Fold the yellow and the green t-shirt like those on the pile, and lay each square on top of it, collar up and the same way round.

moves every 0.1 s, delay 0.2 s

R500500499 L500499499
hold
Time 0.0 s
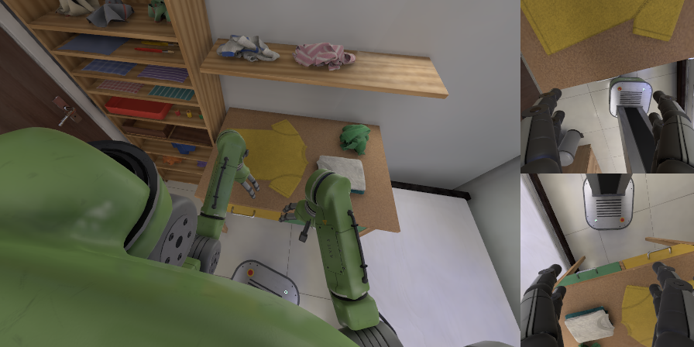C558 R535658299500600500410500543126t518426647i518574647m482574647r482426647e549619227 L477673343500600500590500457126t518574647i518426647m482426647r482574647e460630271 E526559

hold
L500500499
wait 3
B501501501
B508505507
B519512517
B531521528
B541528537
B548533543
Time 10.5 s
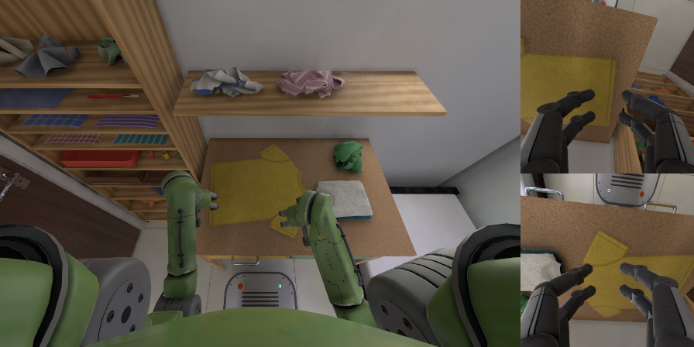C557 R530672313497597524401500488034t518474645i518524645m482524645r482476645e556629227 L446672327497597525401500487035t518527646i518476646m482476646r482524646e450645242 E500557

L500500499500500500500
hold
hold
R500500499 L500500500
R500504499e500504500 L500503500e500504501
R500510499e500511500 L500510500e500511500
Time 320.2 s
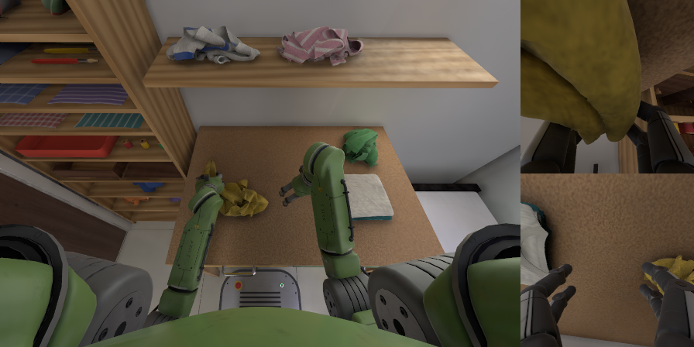C557 R534655329496599514404500471100t518442647i518558647m482557647r482442647e548626250 L449668354481566573403499475002t519511644i518492643m482490644r482508644e447637234 E500557

L501498515 B483500500
L501499516 B483500500
L501499516 B483500500
L501498516 B483500500
L500498516 B483500500
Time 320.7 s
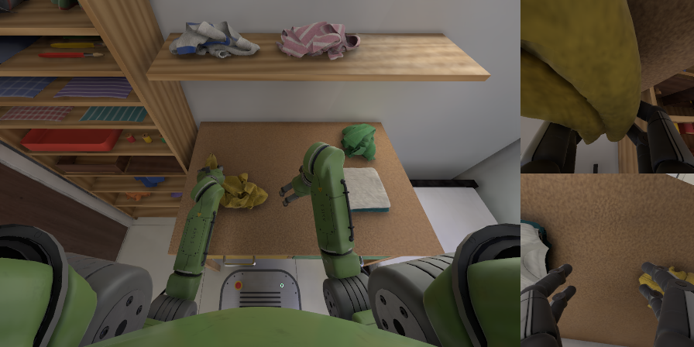C557 R534655329496599514404500471100t518442647i518558647m482557647r482442647e548626250 L449668363481566573403499475002t519511644i518492643m482490644r482508644e449639242 E500557

L500498515 B484500500
L501498515 B484500500
L501499514 B485500500
L501499513 B485500500
L501498512 B487500500
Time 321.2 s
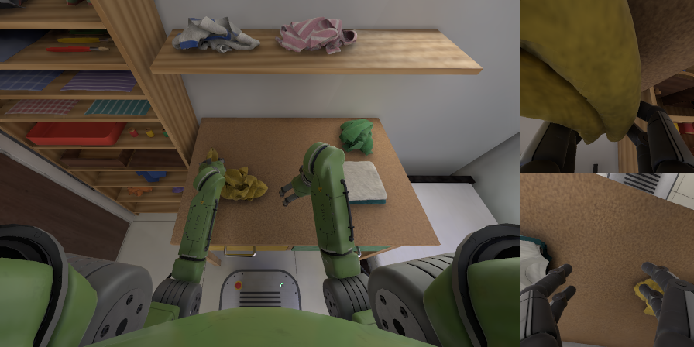C557 R534655329496599514404500471100t518442647i518558647m482557647r482442647e548626250 L449668371481566573403499475002t519511644i518492643m482490644r482508644e450639251 E500557

L501498511 B488500500
L501499510 B489500500
L501499509 B490500500
L501499507 B491500500
L500498505 B493500500
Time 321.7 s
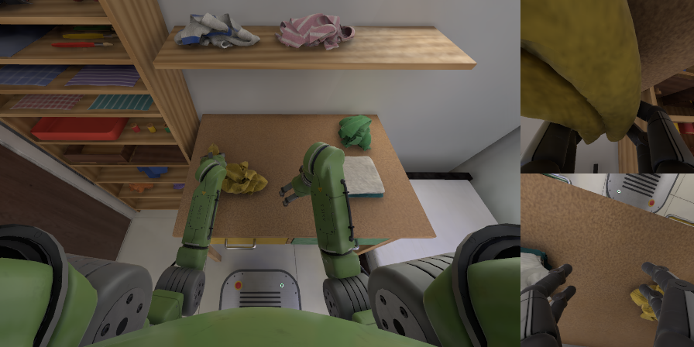C557 R534655329496599514404500471100t518442647i518558647m482557647r482442647e548626250 L449668378481566573403499475002t519511644i518492643m482490644r482508644e451639257 E500557

L500498503 B495500500
L501498502 B497500500
L501499501
hold
B500501500
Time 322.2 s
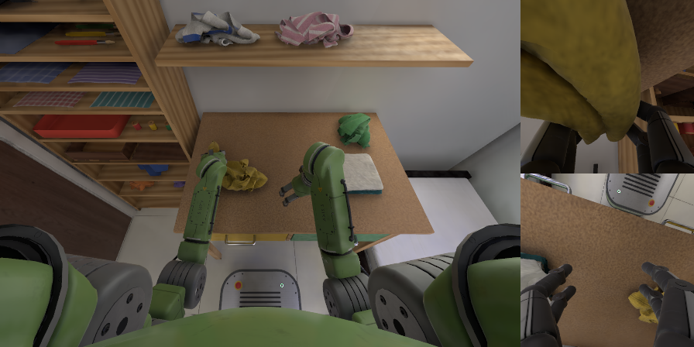C557 R534655329496599514404500471100t518442647i518558647m482557647r482442647e548626251 L449668381481566573403499475002t519511644i518492643m482490644r482508644e451638260 E500557

L501498498 B499502499
hold
L501498498 B499503498
L503498499 B498504498
L503498500 B498505497
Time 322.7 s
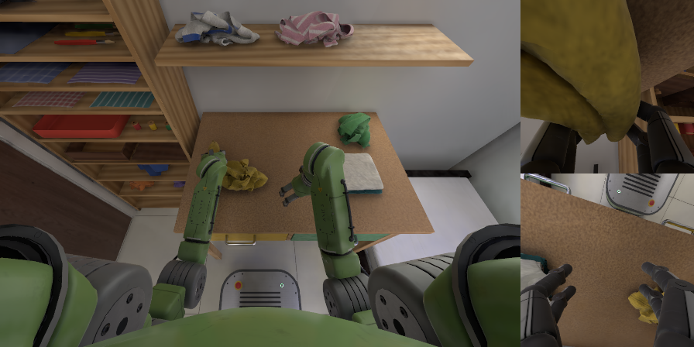C557 R534655329496599514404500471100t518442647i518558647m482557647r482442647e548626251 L449668381481566573403499475002t519511644i518492643m482490644r482508644e451638259 E500557

L502498500 B498505497
L503498500500499499500 B498505497
L504498501 B497506497
L505498501501499500500 B496507496
L504498501 B496508496
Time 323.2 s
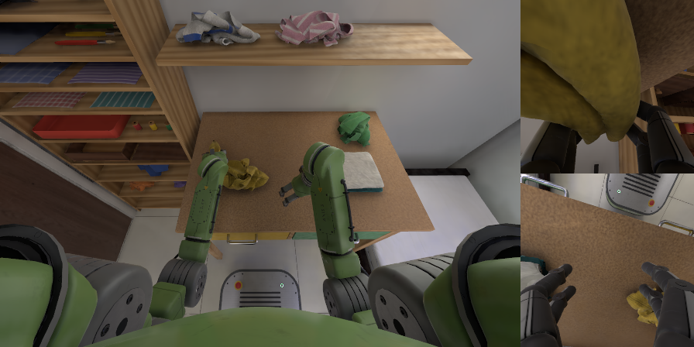C557 R534655329496599514404500471100t518442647i518558647m482557647r482442647e548626250 L450668381480566572403500474002t519511644i518492643m482490644r482508644e451638261 E500557

L504498500500499500500 B496508496
L504498501 B496509495
L505499502500499500500 B496509494
L505498502 B496510494
L506498501501499499500 B496511494
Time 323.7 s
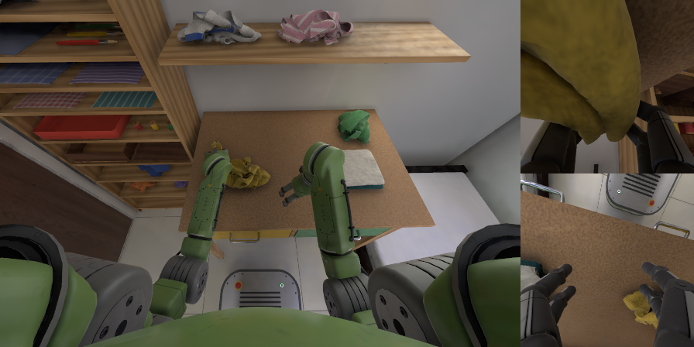C557 R534655329496599514404500471100t518442647i518558647m482557647r482442647e547626250 L452668383479566572404499473002t519511644i518492643m482490644r482508644e452638263 E500557

L506498501501498499500 B495511494
L505498502 B495511494
L506498502500499500500 B494512494
L507498502500499500500 B494513493
L506499503500499500500 B494513492
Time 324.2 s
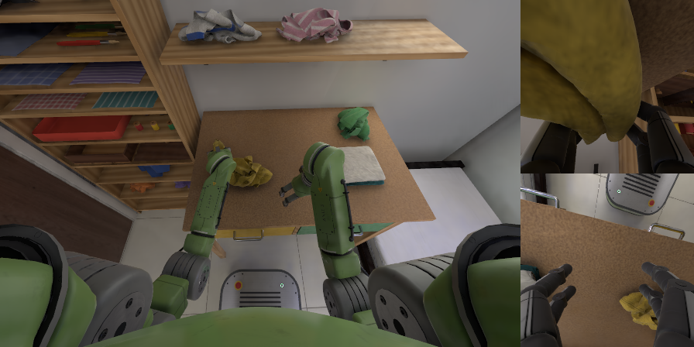C557 R534655329496599514404500471100t518442647i518558647m482557647r482442647e548626251 L455668384477566572404499470002t519511644i518492643m482490644r482508644e453638265 E500557

L506499503500498500500 B494514492
L506499503 B494514492
L507498503 B494514492
L507498503500498499500 B494514492
L508498503 B493515492
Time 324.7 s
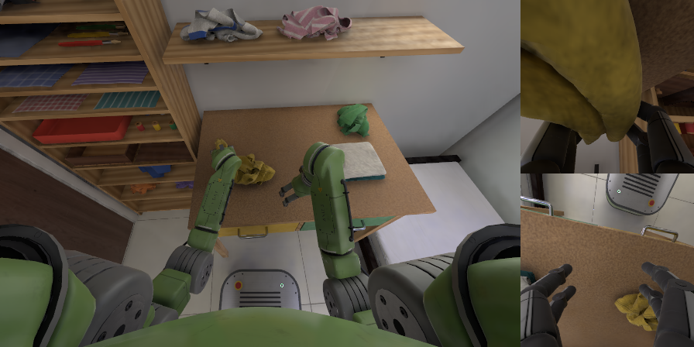C557 R534655329496599514404500471100t518442647i518558647m482557647r482442647e547626250 L458668387476566571405499468002t519511644i518492643m482490644r482508644e454637268 E500557

L507498503501498500500 B493515492
L507498503 B493516492
L507497504500498500500 B493516491
L507498504 B493516491
L507499504500498500500 B493516491
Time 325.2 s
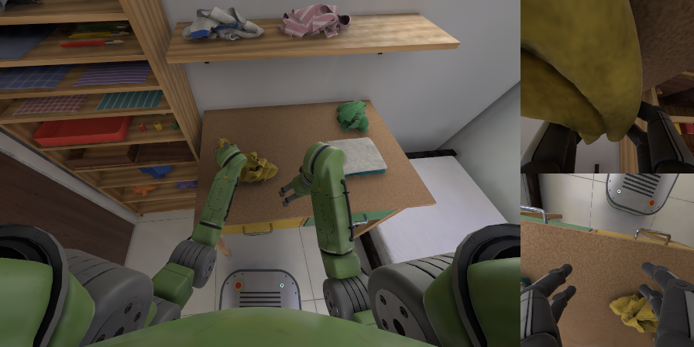C557 R534655329496599514404500471100t518442647i518558647m482557647r482442647e547626250 L461667389474566570406499466002t519511644i518492643m482490644r482508644e456636272 E500557

L508499504 B493516491
L508499504501498499500 B492516491
L507497504 B492517491
L507498503500498500500 B493517491
L507498504500498500500 B493517491
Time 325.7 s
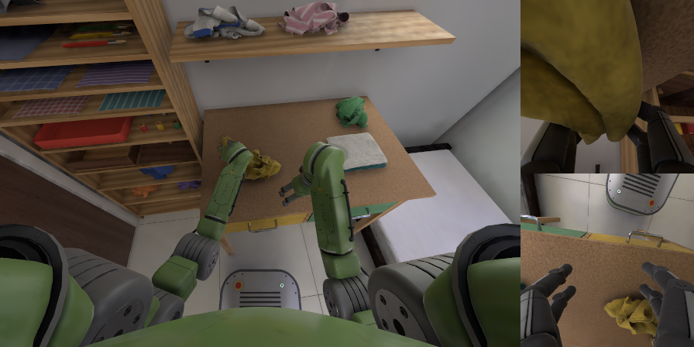C557 R534656328496599514404500471100t518442647i518558647m482557647r482442647e547626250 L464668392471566569407500462002t519511644i518492643m482490644r482508644e458635275 E500557

L507499505 B493516491
L508498505500498500500 B493516491
L508498504 B493516491
L508497504501498500500 B492517491
L507498504 B492516491
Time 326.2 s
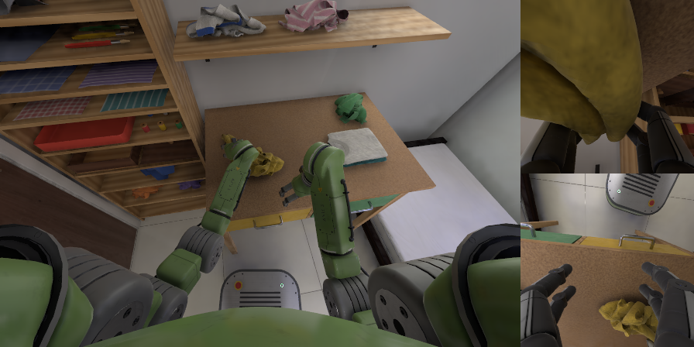C557 R534655329496599514404500471100t518442647i518558647m482557647r482442647e547626250 L468668395469566568409499459002t519511644i518492643m482490644r482508644e461633280 E500557

L506498504500498499500 B493516491
L506498504 B493516491
L507498504500498500500 B493516491
L507498504 B493515491
L507498504500499500500 B494515492
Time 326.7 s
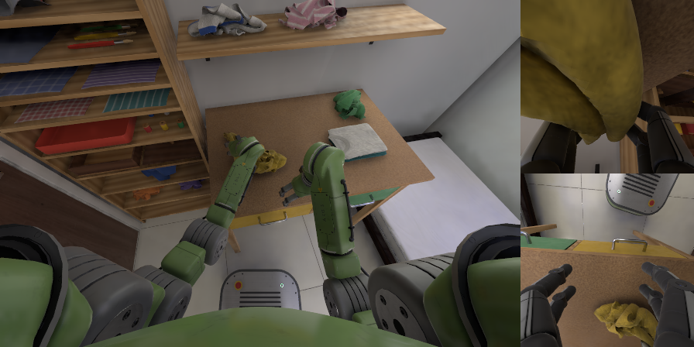C557 R534655329496599514404500471100t518442647i518558647m482557647r482442647e547626250 L471668398467566567410499457002t519511644i518492643m482490644r482508644e463632284 E500557

L507498504500498500500 B494515492
L506498504 B494514492
L506497504501499500500 B493514492
L506498503501499500500 B494514492
L506498503500498499500 B494514493
